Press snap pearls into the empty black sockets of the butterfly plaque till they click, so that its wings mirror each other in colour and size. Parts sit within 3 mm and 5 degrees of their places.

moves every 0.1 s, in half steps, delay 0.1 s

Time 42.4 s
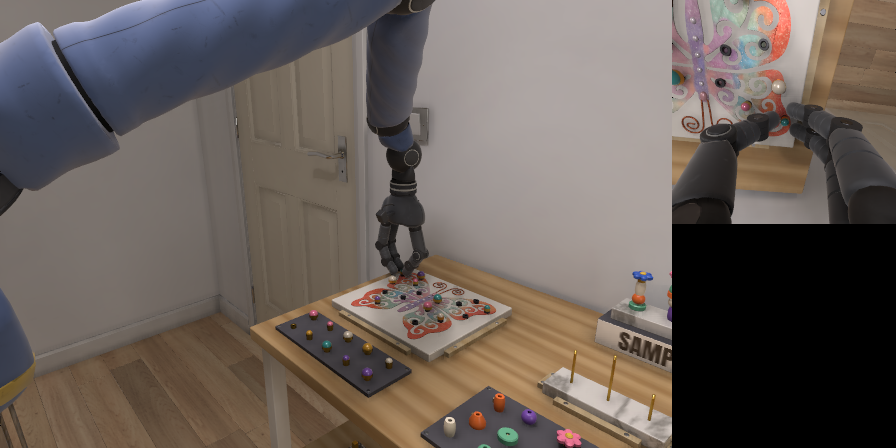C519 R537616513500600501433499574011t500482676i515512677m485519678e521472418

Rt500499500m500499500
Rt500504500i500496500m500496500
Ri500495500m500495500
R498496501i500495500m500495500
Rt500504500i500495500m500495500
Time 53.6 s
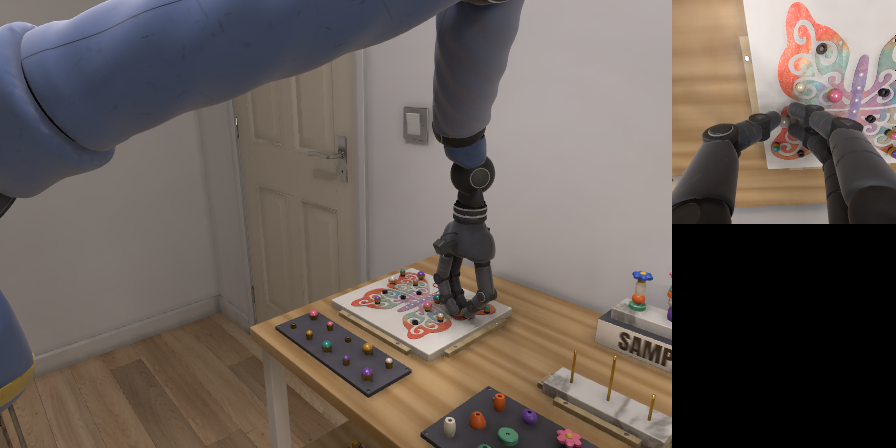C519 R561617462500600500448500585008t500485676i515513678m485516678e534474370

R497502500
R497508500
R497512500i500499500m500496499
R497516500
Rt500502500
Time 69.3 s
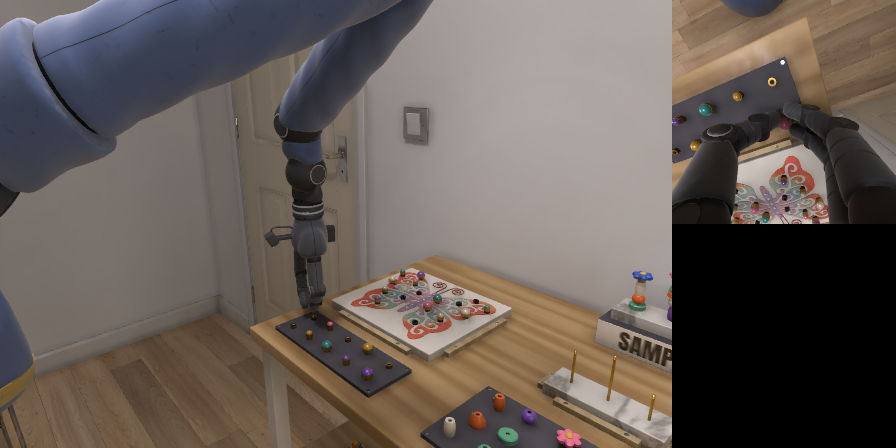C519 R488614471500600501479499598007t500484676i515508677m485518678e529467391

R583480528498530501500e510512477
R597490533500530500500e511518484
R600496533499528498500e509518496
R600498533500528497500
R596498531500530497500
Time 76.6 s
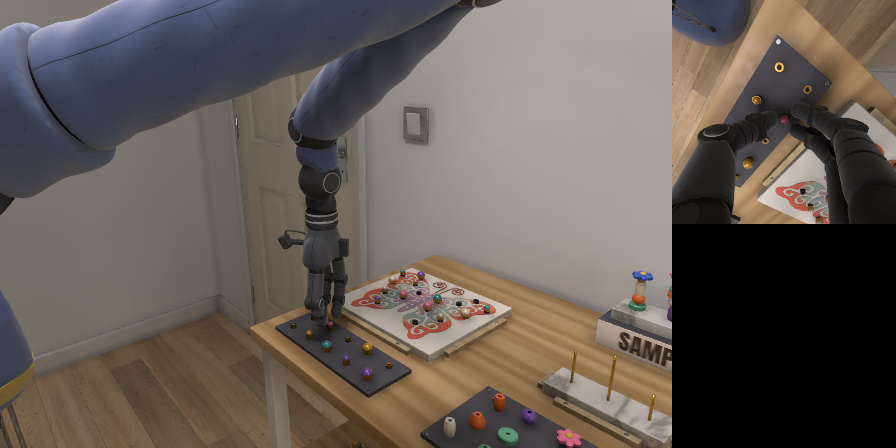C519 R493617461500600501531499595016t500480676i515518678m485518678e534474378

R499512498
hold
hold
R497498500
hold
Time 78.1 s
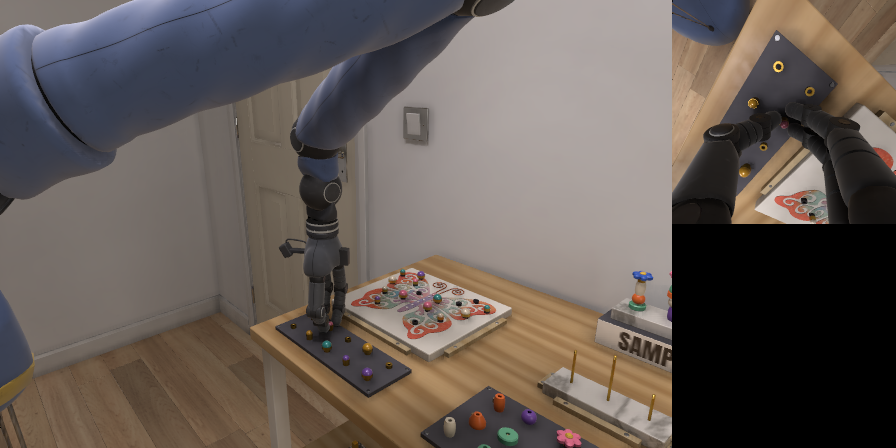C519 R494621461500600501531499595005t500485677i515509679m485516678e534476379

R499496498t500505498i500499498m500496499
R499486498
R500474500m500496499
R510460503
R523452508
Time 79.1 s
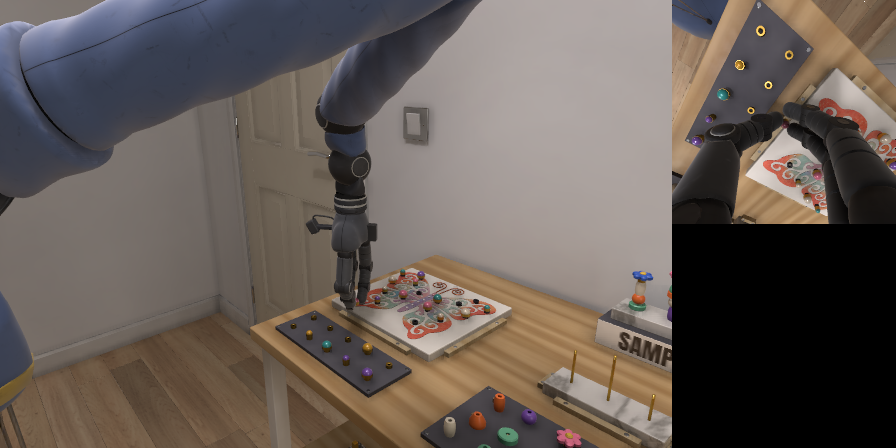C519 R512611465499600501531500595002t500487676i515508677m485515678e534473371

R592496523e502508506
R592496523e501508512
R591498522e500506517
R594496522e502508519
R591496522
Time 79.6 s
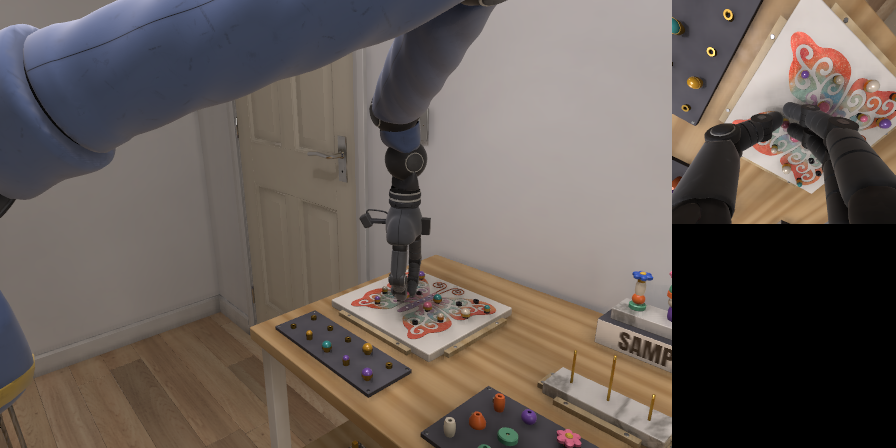C519 R537611471499600500531500595002t500487676i515508677m485515678e534474374

R588498521
R580502520
R561508515
R544514509
R522518503t500502500m500495498
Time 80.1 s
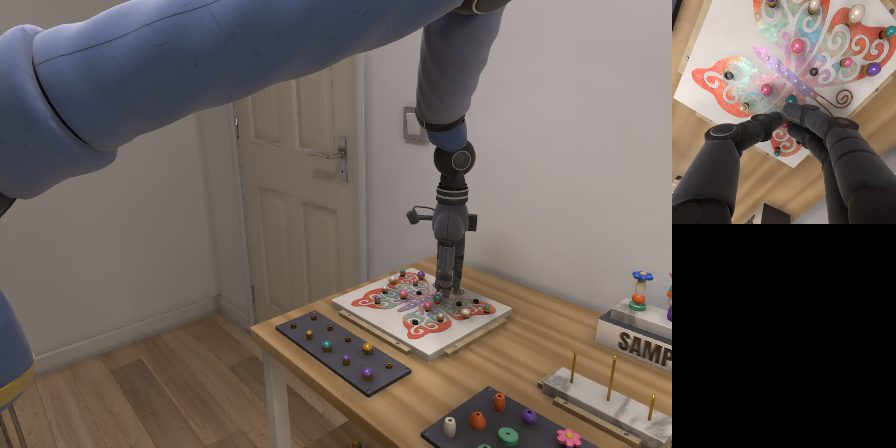C519 R558612476499600500531500595001t500487676i515508677m485515678e534476381

R506518501
R497512500
R497506500
hold
hold
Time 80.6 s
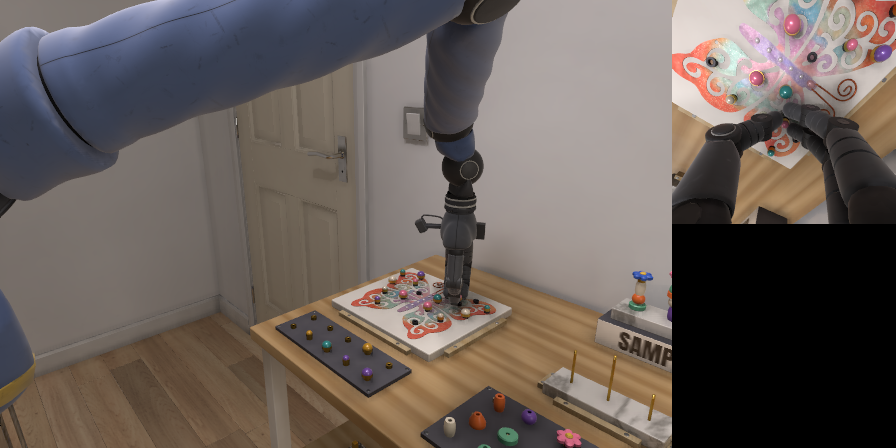C519 R560616476500600500531500595002t500487677i515508677m485515678e534477382

hold
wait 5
R499498498
R499500498
R498502497
R497502500
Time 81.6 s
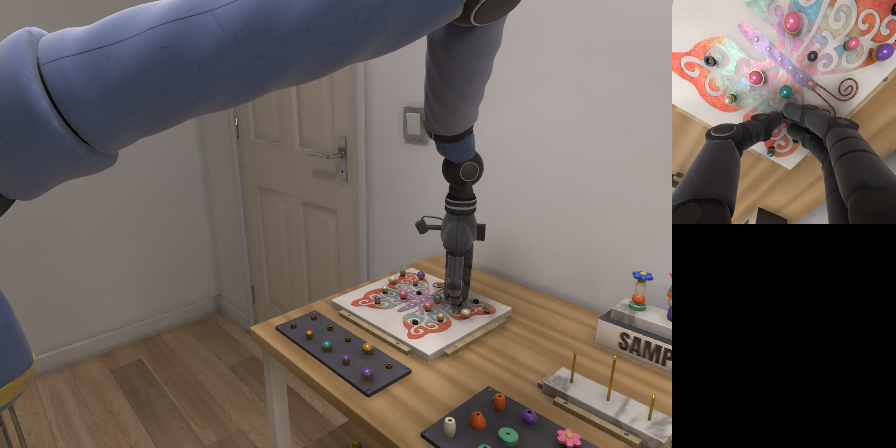C519 R560617476500600500531500595002t500487677i515508677m485515678e535478382

R497502500
hold
hold
Rt500502499m500497499
Rt500501500m500499500
Rt500499500i500501500m500501500
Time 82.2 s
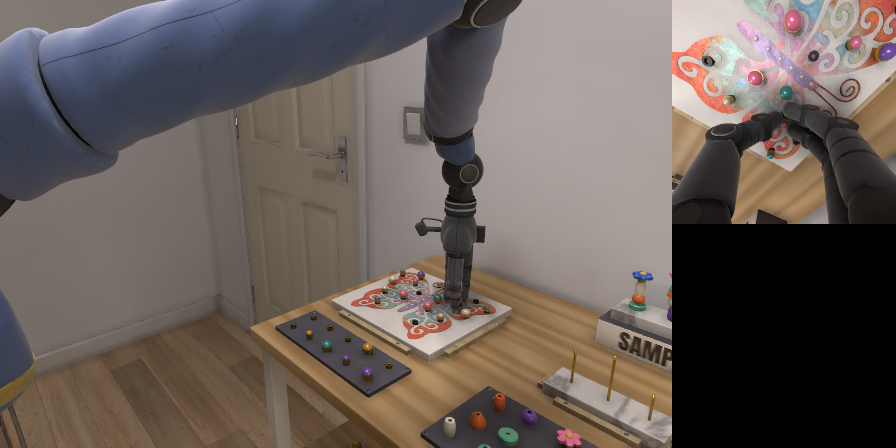C519 R560618476500600501531500595002t500487677i515508677m485515678e535478382

R497494500t500498500i500503500m500502500
R497490500t500496500i500504500m500503500
R499488498i500504500m500503500
R499490498t500497500i500505501
Rt500498500i500505501m500499500
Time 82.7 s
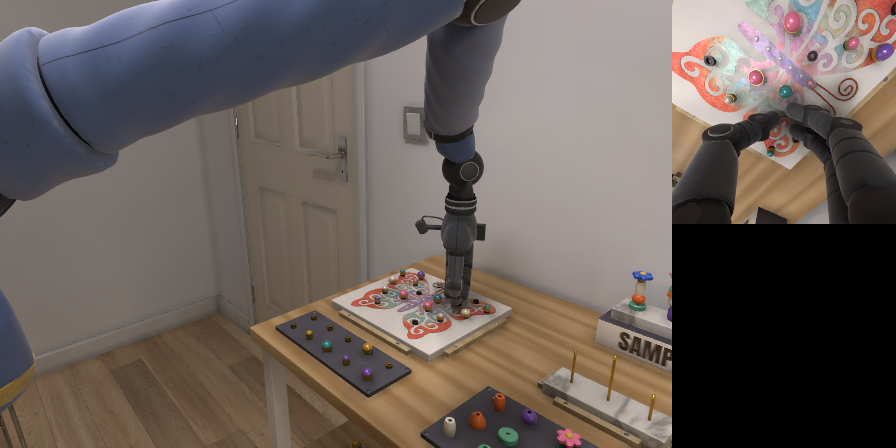C519 R560616476500600501531499595010t500483677i515512677m485519678e534477382

R497496500
Ri500503501
Rt500505500i500497501m500496500
Rm500495500
R497496500t500505500i500495500m500495500
Rt500506500i500494500m500494500
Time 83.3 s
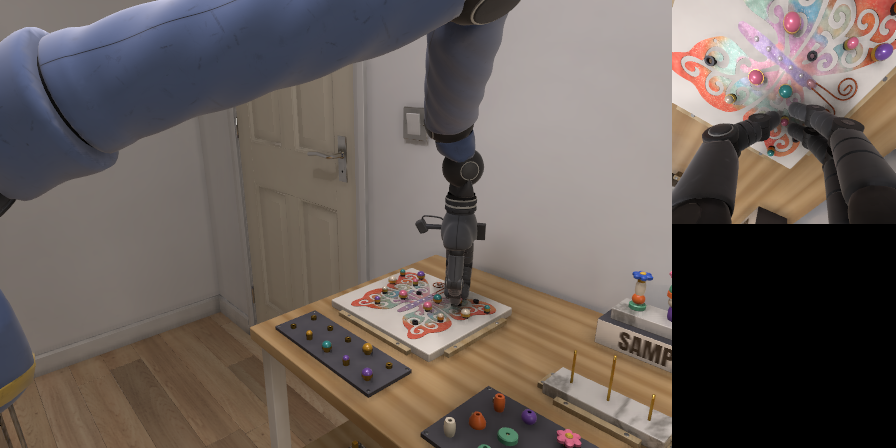C519 R560616476500600501531499595007t500485677i515514678m485515678e534477382

Rt500505500i500495500m500494500
R497502500t500501499i500499499m500499499
R497508500t500504497i500498498m500496497
R497514500
R496516498m500496499
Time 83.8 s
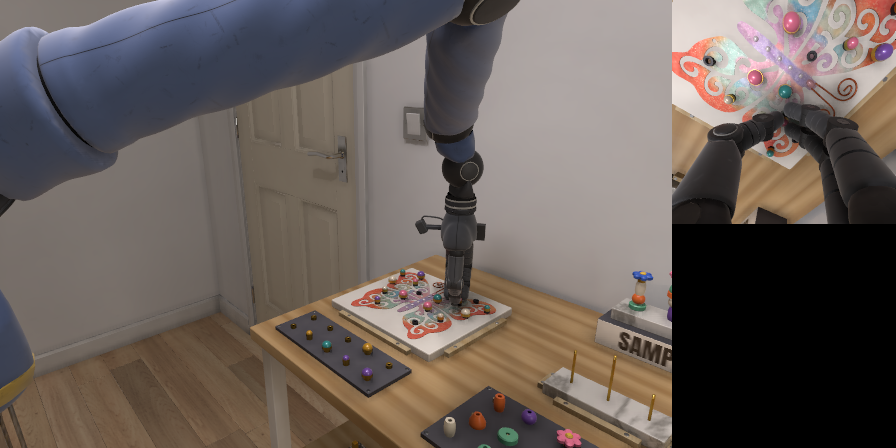C519 R560617477500600501531499595000t500489676i515508677m485512677e534478383

Rt500503499
hold
hold
R497494500m500497499
R495476496t500501500m500499500
R476464488t500499500i500501500m500501500
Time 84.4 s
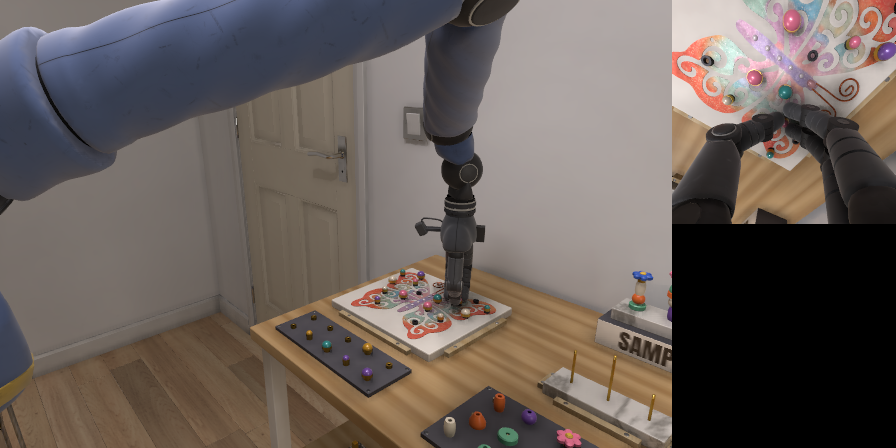C519 R560617476500600501531499595000t500489676i515508677m485512678e534478383

R455456476t500497500i500503500m500503500
R431468464t500489501i500511501m500510500
R413484457t500489501i500512501m500509500e507506452
R405494453t500491501i500510501
R404496452i500506501
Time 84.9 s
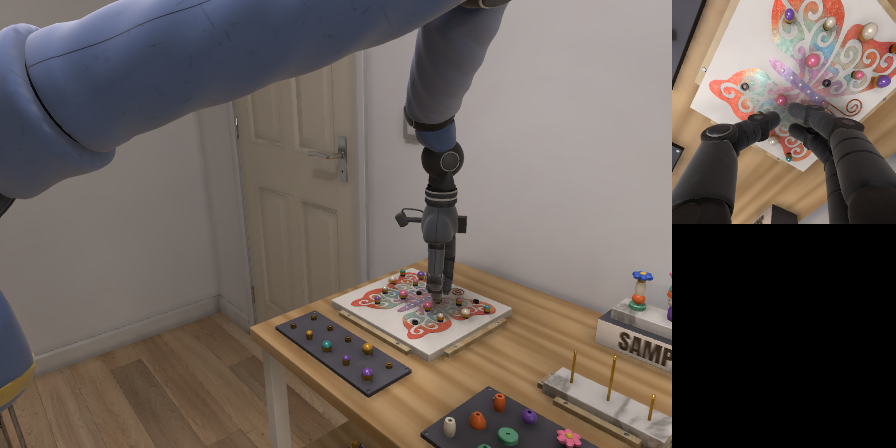C519 R545610469501600501531499595016t500480676i515517677m485520678e535475369

R403498450t500498500
R402498449
R403498450
R403496450
R403496450e502510476
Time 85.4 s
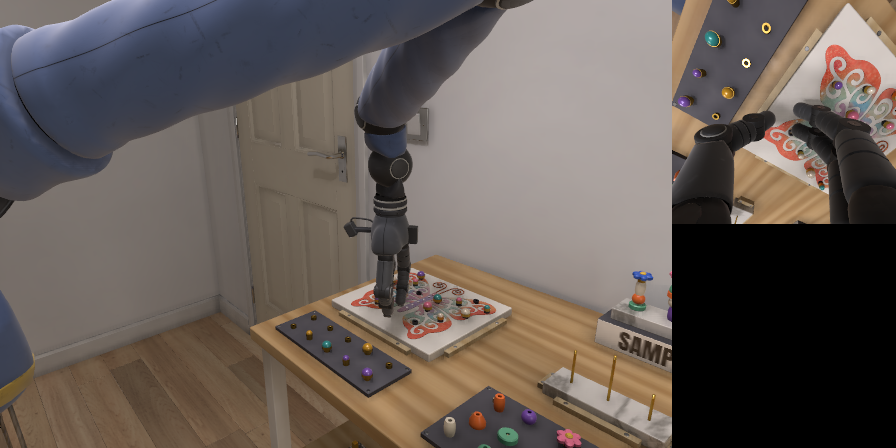C519 R520611456501600501531499595022t500477676i515521678m485522678e535475359

R404498452e503512480
R408502454498500501500e503510488
R417504459e502508493
R433512467e503510500
R452520476e503516508
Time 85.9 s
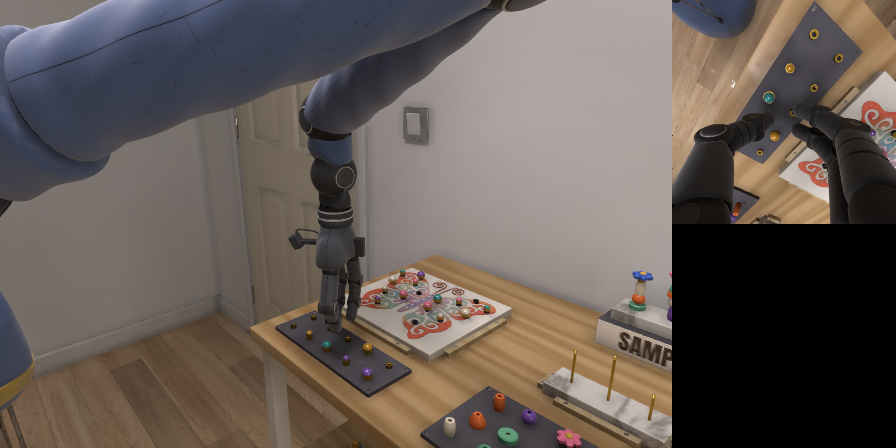C519 R497611444501600501531499595022t500477676i515521678m485522678e536477357

R472522486
R488516494
R496508498
hold
hold
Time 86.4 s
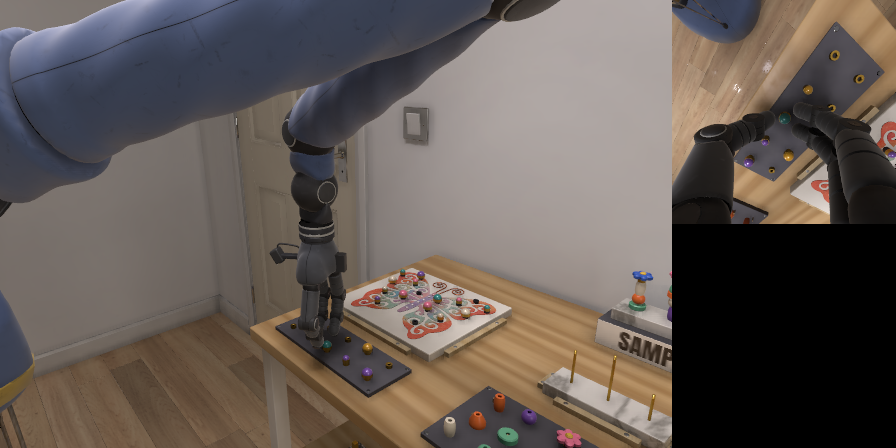C519 R492616442500600501531499595022t500477676i515521678m485522678e536478358

hold
R497510500
R500522500
R500522500
R499512498
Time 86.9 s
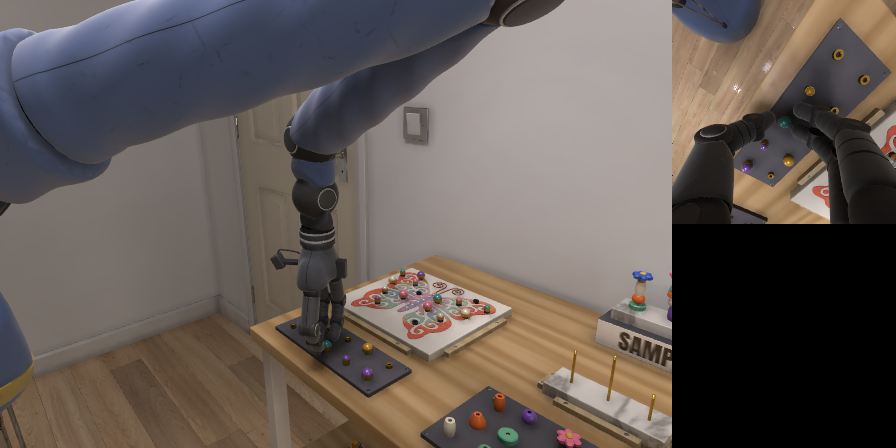C519 R492619442500600501531499595022t500477676i515521678m485522678e537479360

R496504498
hold
hold
hold
R500498500t500505500i500495500m500496500
hold
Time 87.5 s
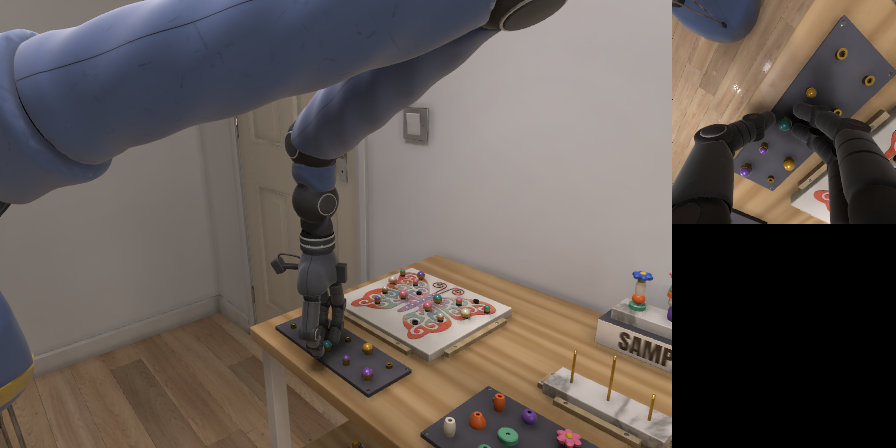C519 R492621442500600501531499595021t500478676i515521678m485521678e537480360

Ri500495500
Rt500505500i500495500m500496500
Rt500505500i500495500m500496500
Rt500499500i500495500m500501500
Rt500499500i500495500m500501500
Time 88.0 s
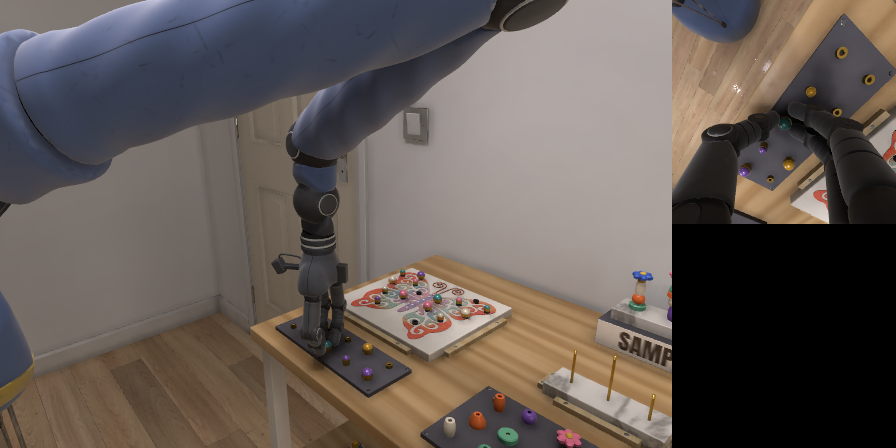C519 R492621442500600501531499595010t500483677i515513678m485518678e537480360

Ri500495500
Rt500501500i500499500m500499500
Rt500505499i500499499m500497499
Rt500506498i500499499m500496499
Ri500498499m500495499
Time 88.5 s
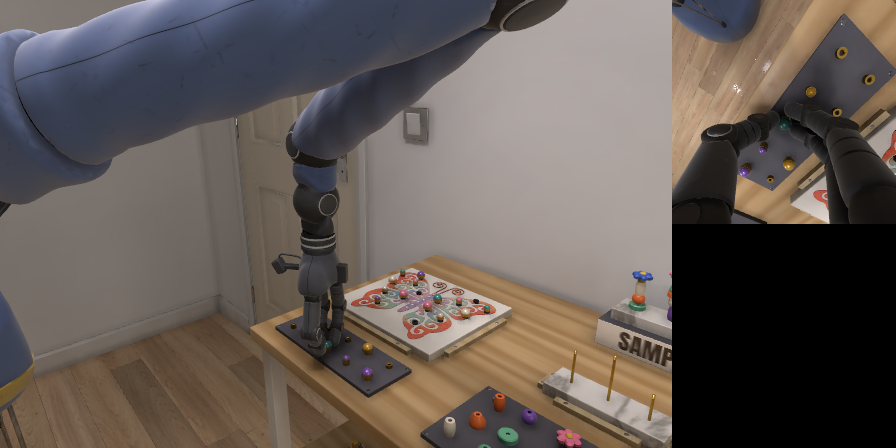C519 R492621442500600501531499595008t500484677i515509678m485519678e537480360

R497492500
R497480500
R502466503
R511454512500498500500m500494498
R526454528500494500500
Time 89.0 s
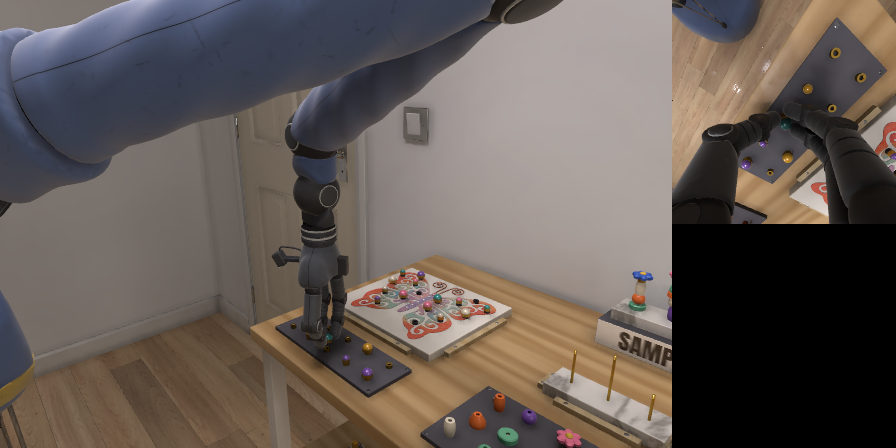C519 R494615443500600501531499595006t500484676i515508677m485519679e536477358

R545464547499494498500e497486512
R561478562499494498500
R567492567500494500500
R569496569500494500500
R567496567502494499500
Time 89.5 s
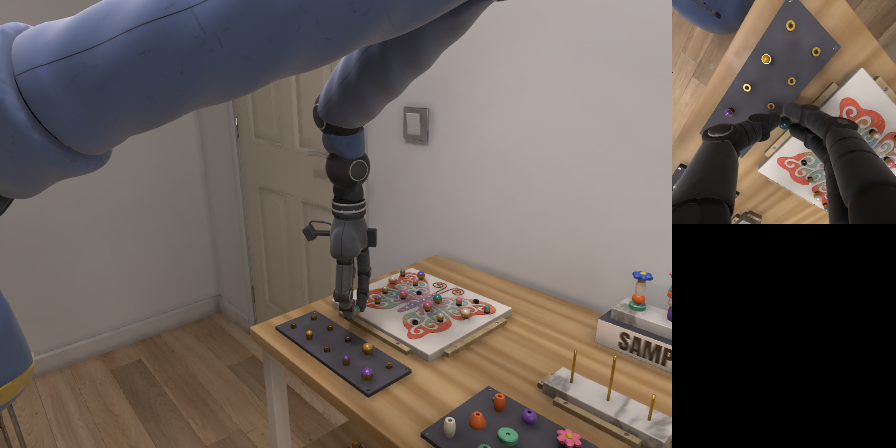C519 R508610457500600500526500597006t500484676i515508677m485518679e535474364

R569496569502494499500
R567496567502494499500e497504550
R569498569502494499500
R569498569502494499500
R565498567503494498500
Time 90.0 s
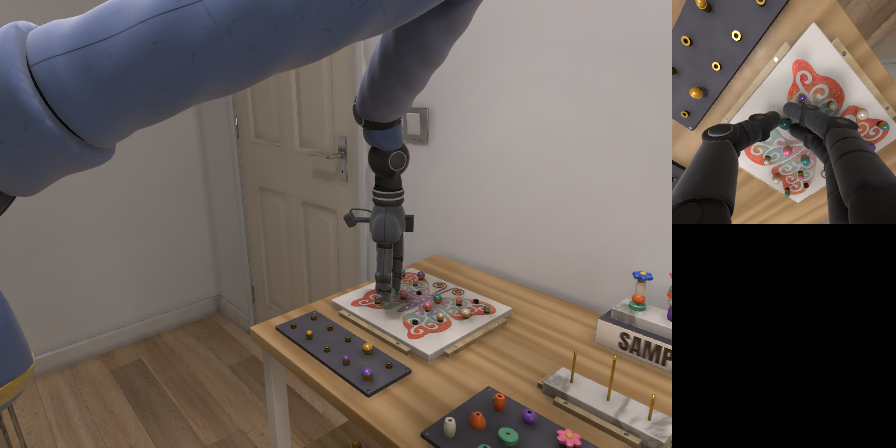C519 R527610475499600500520500598006t500484676i515508677m485518679e533472378

R561498562503494498500
R551504552502494499500
R540510540500494497500
R524516525
R510518510
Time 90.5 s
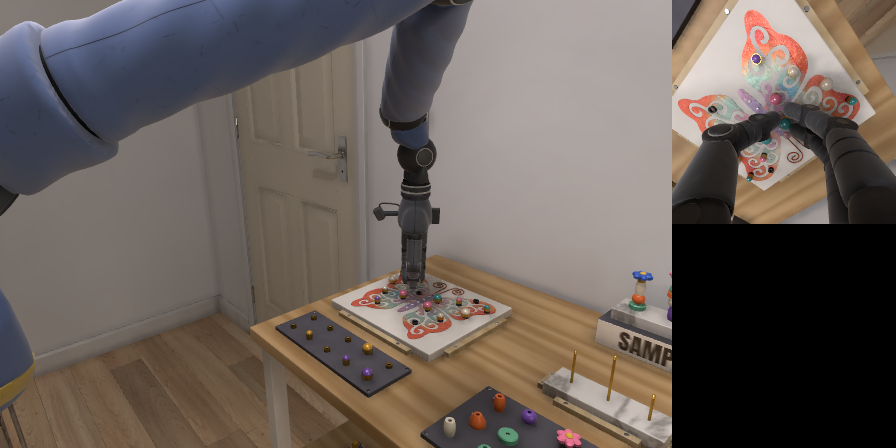C519 R541613489500600500515500599006t500484676i515508677m485518679e530472394

R500516500
R498510497
R496504498
hold
hold
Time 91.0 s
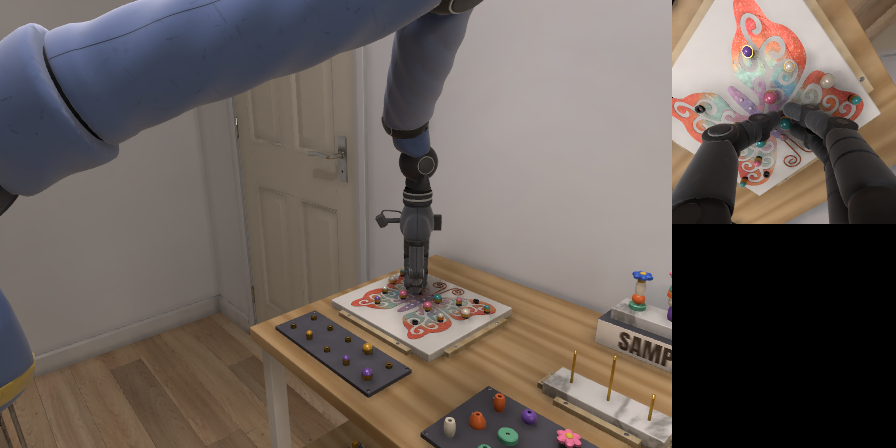C519 R542616489500600500515499599006t500484676i515508677m485518679e531474395

hold
R499498498
R500500500
R500502500
R499504498
hold
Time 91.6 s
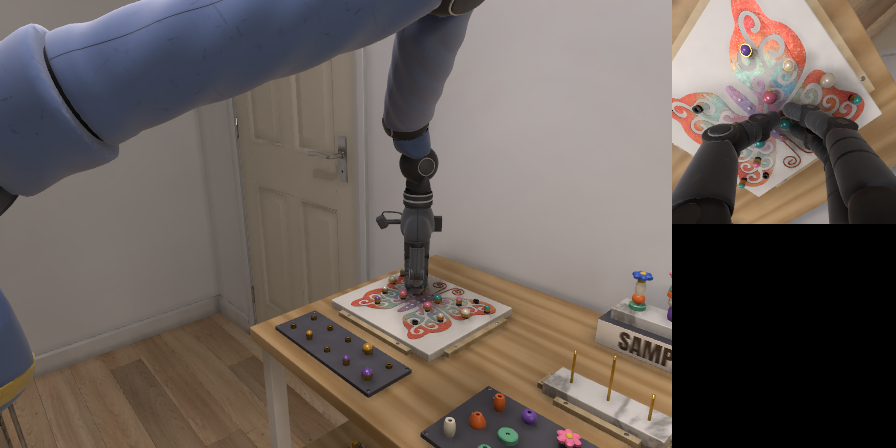C519 R542617490500600500515499599006t500484676i515508677m485518679e531474395

R497500500
hold
R497498500
hold
hold
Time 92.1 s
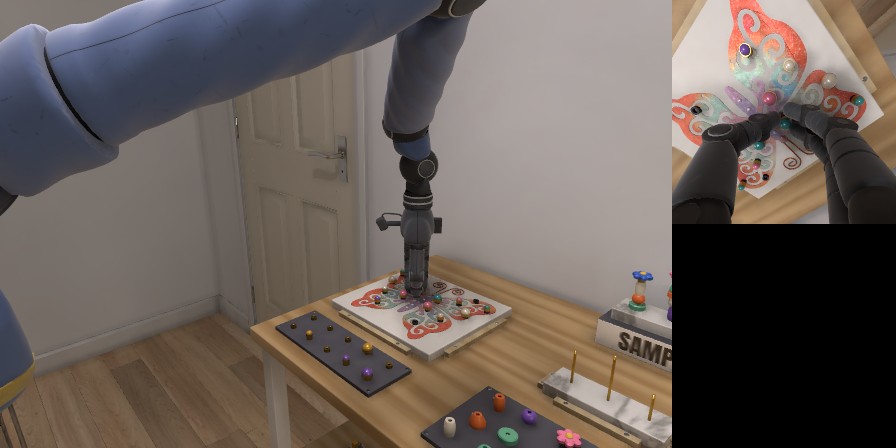C519 R542618490501600501515499599006t500484676i515508677m485518678e531475395

R497498500t500501500m500497499
Rt500499500m500499500
Rt500499500i500502500m500502500
R499494498t500497500i500503500m500503500
R497490500t500497500i500505500m500505500
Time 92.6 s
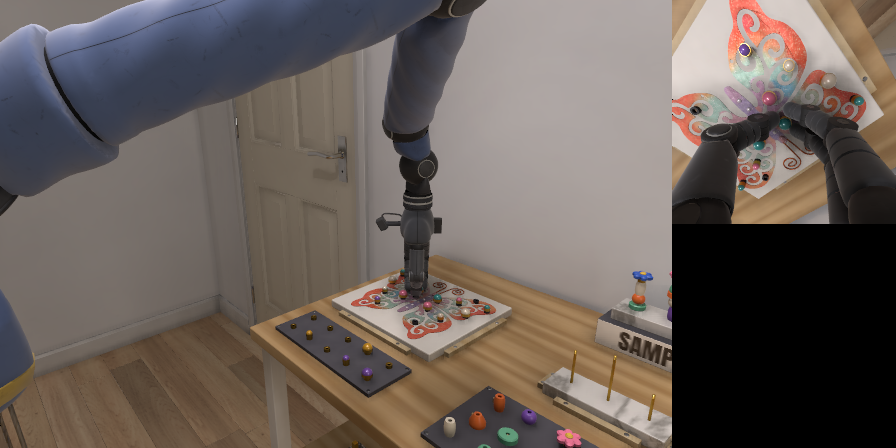C519 R542618490501600501515499599009t500482677i515509677m485520678e531475395

R496488501t500496500i500505500m500504500
R496490501i500509501m500501500
Rm500498500
Ri500506501
hold
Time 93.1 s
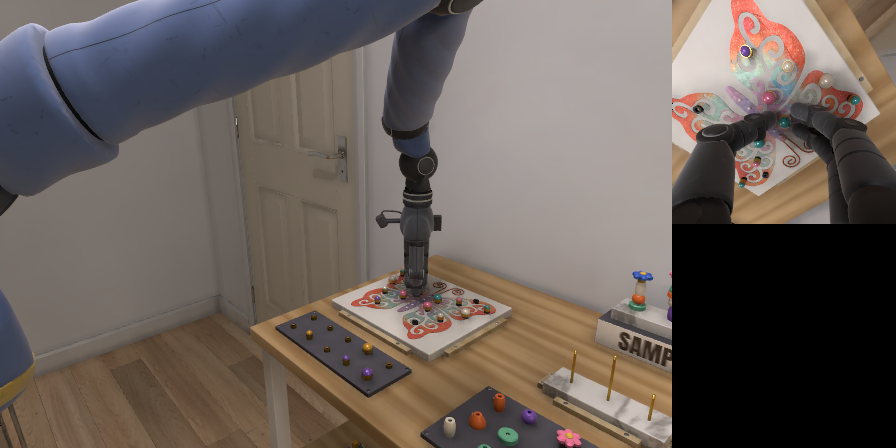C519 R542616490501600501515499599019t500479677i515518678m485522678e531474395

Rt500504500i500496500m500495500
Rt500505500i500495500m500494500
R498496497t500505500i500495500m500494500
Rt500502500i500499500m500498500
Rt500503499i500497499m500497499
Rt500504498i500497498m500496498
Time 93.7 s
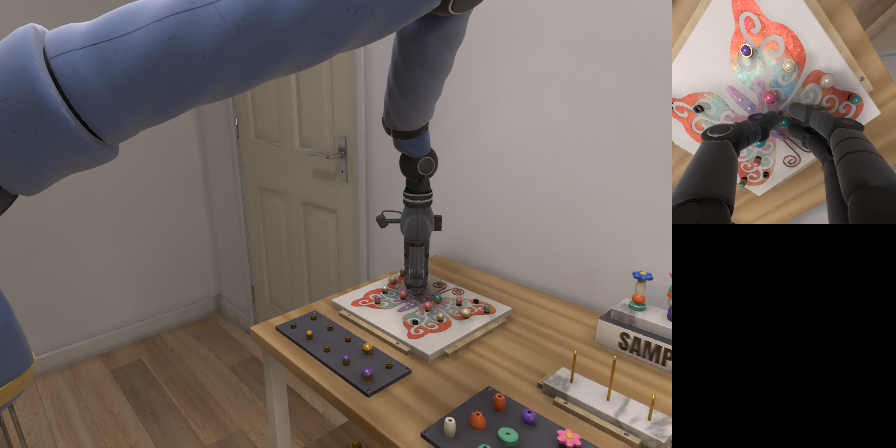C519 R542616490501600501515499599009t500484677i515515678m485516679e531474395

Rt500505498i500496499m500495498
hold
R497498500
R497504500
R497508500m500496499
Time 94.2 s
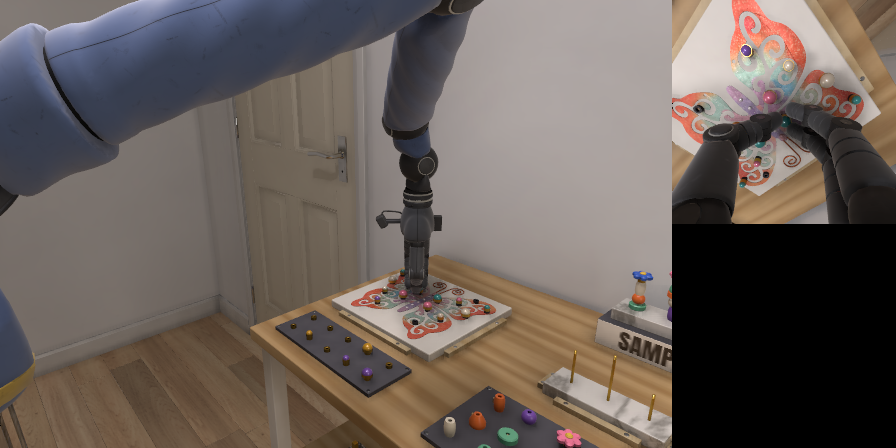C519 R542617490501600501515499599004t500487675i515511677m485514678e531474395

R497512500
R497516500
R499516498
hold
hold
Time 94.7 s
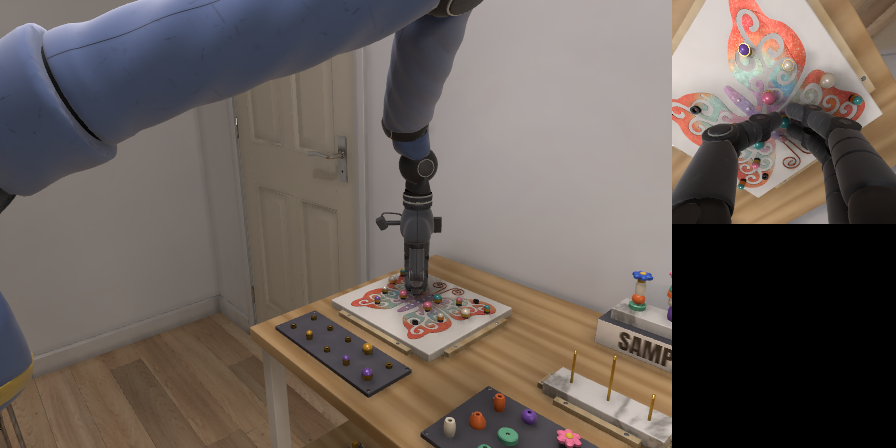C519 R542617490501600501515499599003t500486675i515511677m485514677e531475395

R498496497t500501500m500498500
R495478494t500501500m500499500
R484466479t500499500i500502500m500501500e506496471
R469458461t500497500i500503500m500502499e509490451
R455466439t500497500i500503500m500501499
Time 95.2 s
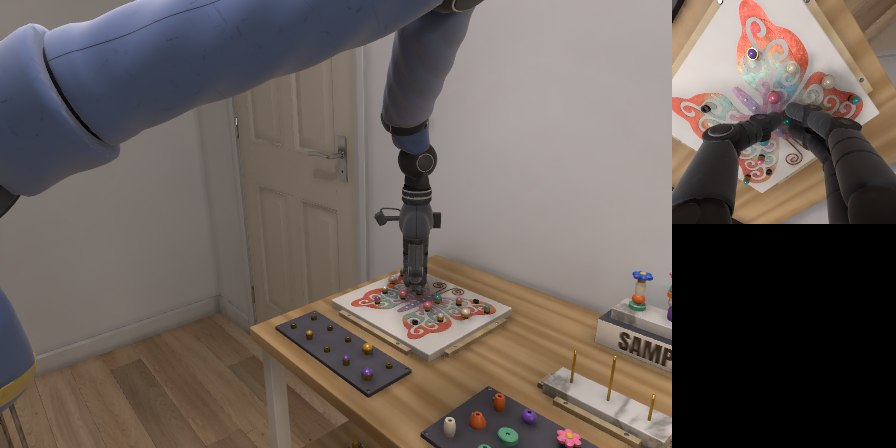C519 R539613486501600501515499599006t500486675i515512677m485517678e532472389

R447482425t500497500i500505500
R443494420t500497501i500505501m500502501
R444498422t500497501
R444498422i500503501
R443496420t500498501m500501500e511520427
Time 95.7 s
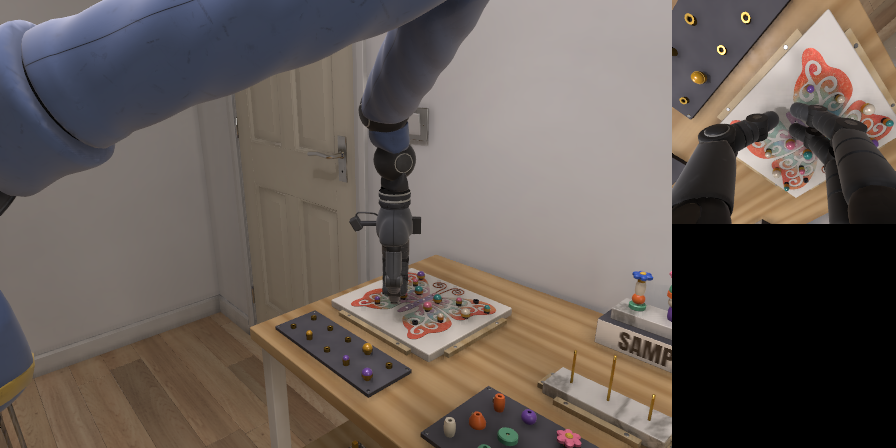C519 R525611466501600501515498599014t500481676i515518678m485518678e534472370

R441496417
R442496419
R441496421
R441498421
R444502422e506538431
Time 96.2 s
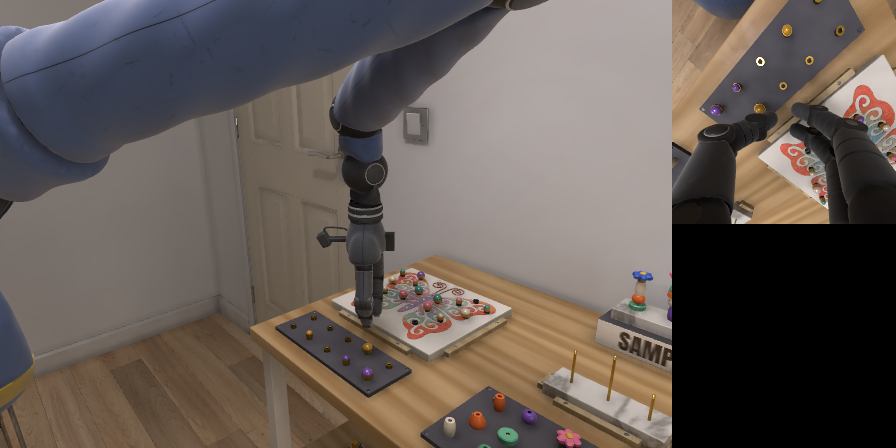C519 R510610445501600501515498599016t500480677i515518678m485519678e536477350

R448504427
R457512442
R469520458
R482522479
R490516490
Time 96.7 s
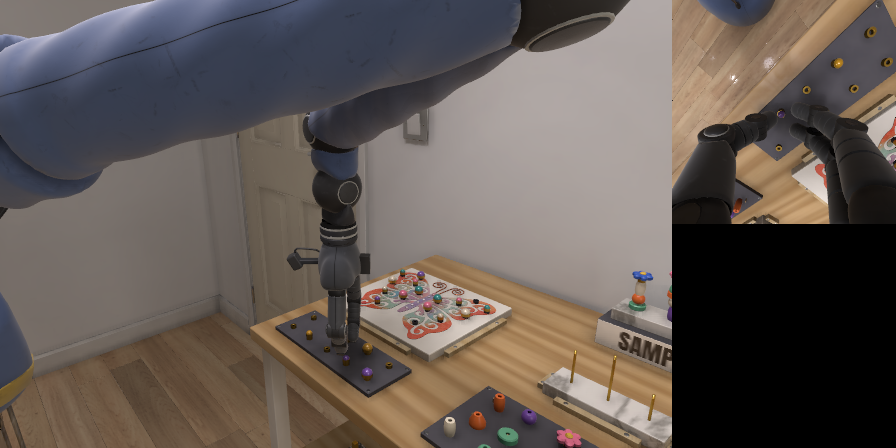C519 R501614431501600501515499599016t500480677i515518678m485519678e536484340

R495508496
hold
hold
hold
R500510500
R500524500
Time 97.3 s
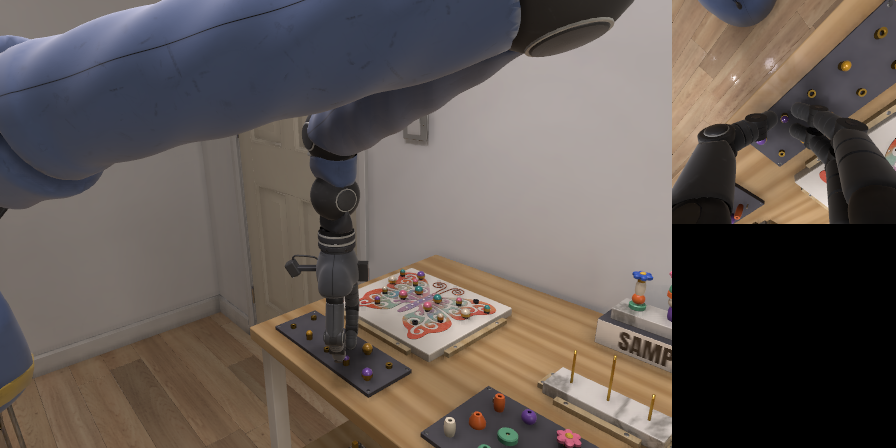C519 R501616431500600501515499599016t500480677i515518678m485519678e537485340

R500524500
R500512500
hold
R497498500
hold
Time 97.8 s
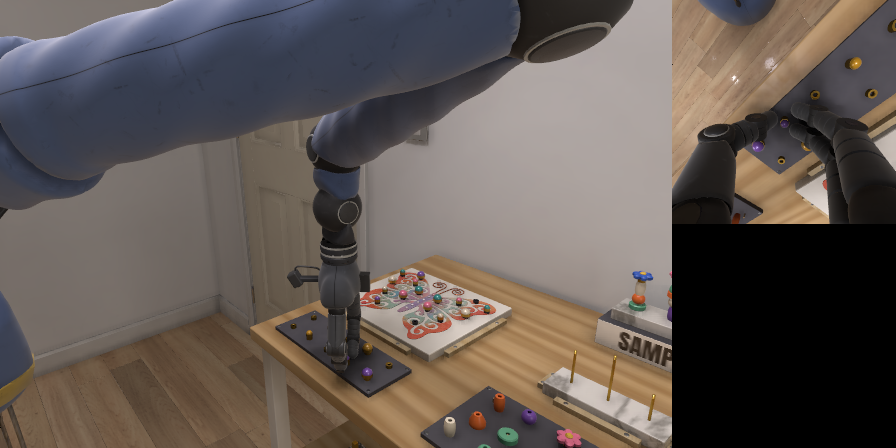C519 R501621431500600500515499599016t500480677i515518678m485519678e537486342

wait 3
Rt500505500i500495500m500495500
hold
Rt500505500i500495500
Rt500505500i500495500m500495500
Rt500502500i500495500m500495500
